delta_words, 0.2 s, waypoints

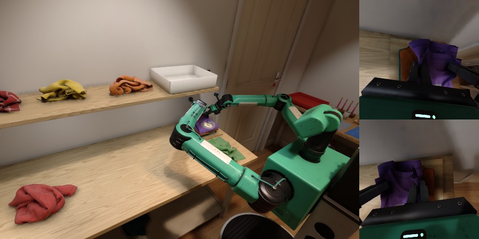R 247 651 1211, -56 75 35, 72 23 66, 6. L 151 648 1153, -5 75 66, 91 -23 33, 7. Base. Camera 757, 3 51 86, 100 -7 0

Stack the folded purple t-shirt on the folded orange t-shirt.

R left 5 down 13 away 9 tipnear 5 tipright 3 close 1 L left 5 down 14 away 9 tipnear 5 tipright 3 close 3 B500500500
